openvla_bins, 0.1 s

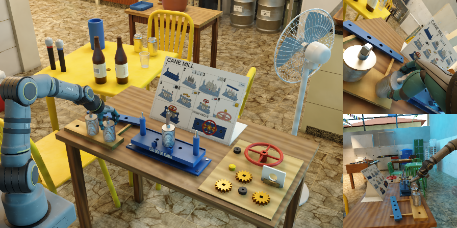R -264 44 1652, 1 85 52, 71 -37 60, 47, tips 12 8 105, 19 67 105, 3 68 105. Base. Camera 985, 0 -85 -52

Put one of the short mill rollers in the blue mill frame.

128 121 124 128 128 128 101 128 128 128 128 128 128 128 128 128 128 128 128
